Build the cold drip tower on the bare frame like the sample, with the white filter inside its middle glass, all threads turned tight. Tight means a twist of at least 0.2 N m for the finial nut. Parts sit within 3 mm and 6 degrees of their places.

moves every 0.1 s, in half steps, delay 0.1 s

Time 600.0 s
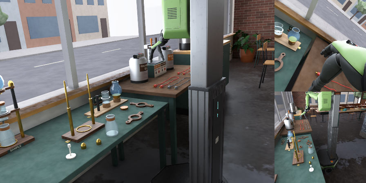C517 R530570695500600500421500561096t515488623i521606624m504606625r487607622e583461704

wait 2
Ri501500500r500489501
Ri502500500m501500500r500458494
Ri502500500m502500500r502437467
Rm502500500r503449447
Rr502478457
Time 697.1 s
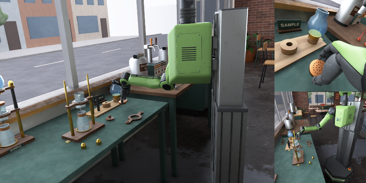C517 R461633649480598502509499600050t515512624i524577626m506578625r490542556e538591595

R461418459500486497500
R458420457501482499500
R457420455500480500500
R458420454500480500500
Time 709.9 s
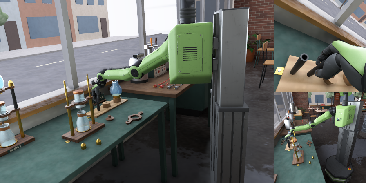C517 R417629645500600500438500579014t515531625i524560626m506561625r490540566e495569588

Rt500505499r500500497
Ri500498499r500500497
Rr500501498
Rr500501498
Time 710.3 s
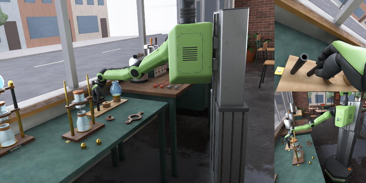C517 R417629645500600500438500579013t515533624i524561625m506561625r490540563e495569588

R500498500
R500490500500502500500
R500478500
R500462500500504500500r500500499
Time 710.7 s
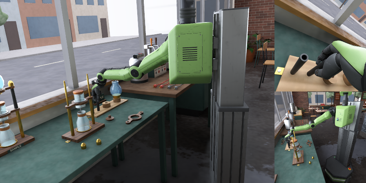C517 R417628645500600500439500579013t515533624i524560625m506561625r490541561e496569589

R500450500500504500500t501505499
R500440500500504500500
R500434494
R498422485501500499500m500497499
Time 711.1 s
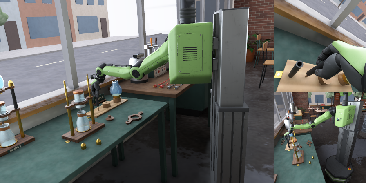C517 R417618646500600500441500581013t516533624i524561625m506561625r490541560e497570589

R497412473503496497500
R494408462503490497500t500506498m500496499r500501499
R489412450501486496500
R487418440501484496500
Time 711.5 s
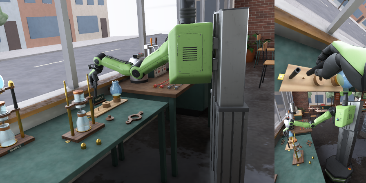C517 R417600640501600502439499579013t516533624i524561625m507561625r490541560e496569590

R487422434501482496500
R485428427500480497500
R485432424500478500500
R483434420500478500500
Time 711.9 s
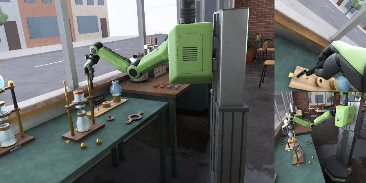C517 R413581624503600503427500568013t516533624i524561625m507561626r490542559e491567584

R482438419499478499500
R480442415497478500500
R481446413497478500500
R480448412496478502500
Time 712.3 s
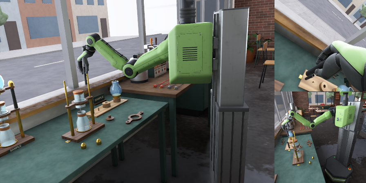C517 R410568606502600503416500555013t516533624i524561625m507561626r490542559e484564576

R478448410496476502500
R480450409497476500500
R480454409496476502500
R480456409497476503500
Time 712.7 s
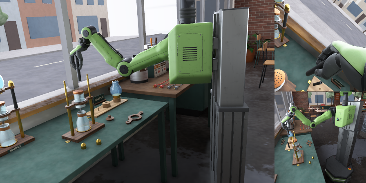C517 R406558589501600501409501541013t516533624i524561625m507561626r490542559e479560569

R480456406499474501500
R481458405497474500500
R482462403497476500500
R484468410499476501500
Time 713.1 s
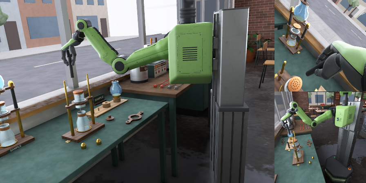C517 R401548569500600500403500523013t516533624i524561625m507561626r490542559e473554558

R486472417500476500500
R488484430500480500500
R491494444500484500500
R496510469500490500500
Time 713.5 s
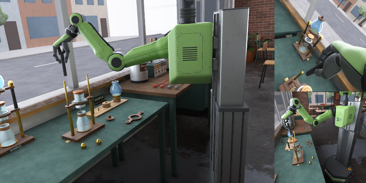C517 R398543550500600500400500504013t516533624i524561625m507561626r490542559e470548547

R498518490
R499514499t500505499m499495498
hold
R501500499
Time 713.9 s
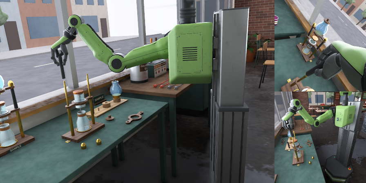C517 R397545548500600500400500501013t516533624i524561625m506560625r490542559e470550546

hold
hold
R500500500503496500500
R500502500504494501500
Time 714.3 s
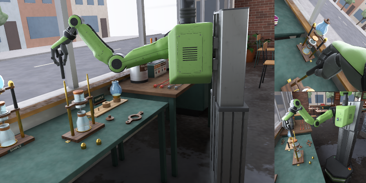C517 R397545548500600500400500501013t516533624i524561625m506560625r490542559e470550546

R500502497504492501500
R503504497507490501500
R501506499504492501500
R501510499503496500500
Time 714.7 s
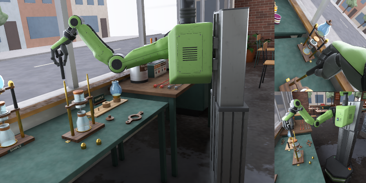C517 R397546548499600504400499495013t516533624i524561625m506560625r490542559e471551545

R500514500
R500516500
R500516500
R500516500
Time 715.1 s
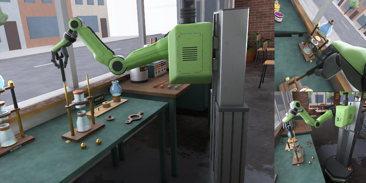C517 R397549548499600505400499493013t516533624i524561625m506560625r490542559e471554545

R500518500
R501518499500498500500
R501510499
hold
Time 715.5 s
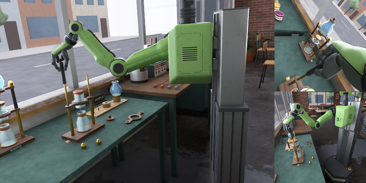C517 R397552548499600505400499493013t516533624i524561625m506560625r490542559e472556545

hold
R500512500t499506498i500499500m500497498
R500526500
R500540500
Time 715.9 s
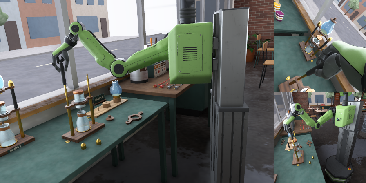C517 R397554547499600505400499493012t516533624i524561625m506560625r490542559e473557545

R499550501
R500560500500498500500
R500566500
R500568500
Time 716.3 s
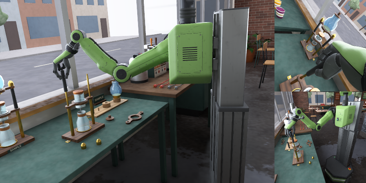C517 R397564548499600505400499492012t515533624i524561625m506561625r490542559e476564544

R500564500
R500552500
R500540500
R500530500
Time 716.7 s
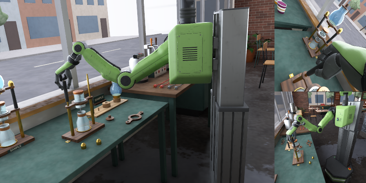C517 R397578547499600505400499492012t515533624i524561625m506560625r490542559e480572543

R500522500
R500512500
hold
hold
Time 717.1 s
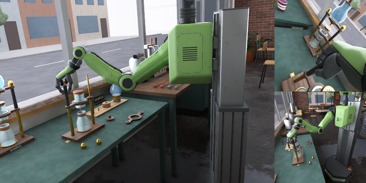C517 R397583548499600505400499492012t515533624i524561625m506560625r490542559e482575543

Rt500504499m500497499
Rt500501500i500499500m500499500
Rt500499500i500501500m500501500
Rt500498500i500502500m500502500
Rt500497500i500504500m500504500
Rt500496500i500505500m500504500
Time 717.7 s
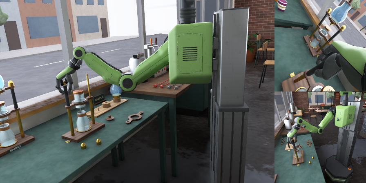C517 R397583548499600505400499492016t515531624i524562625m506562625r490542559e482575543

Rt500495500i500505500m500505500r500499503
Rt500496500r500499505
Rr500499505
Rr500499504
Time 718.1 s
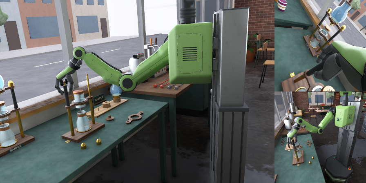C517 R397583548499600505400499492026t515526624i524567625m506567625r490541563e482575543

R500498500
R500486500
R500472500i500501500
R500456500
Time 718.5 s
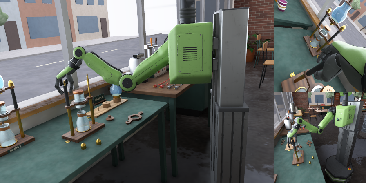C517 R397581548499600505400499492027t515526624i524568625m506568625r490540566e481574543

R500444500
R500430500
R499424504500502500500t500495500i500504500m501505500
R496446531500512500500i500505500
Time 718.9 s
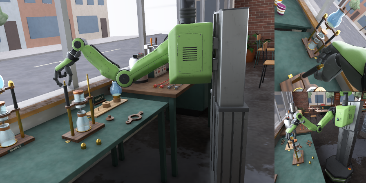C517 R397570548499600505400499492028t515526624i524569625m506568625r490540566e478568544

R493482564500522500500m500505500
R494510587499526499500m500502500
R496528594499528499500
R501536595499530501500
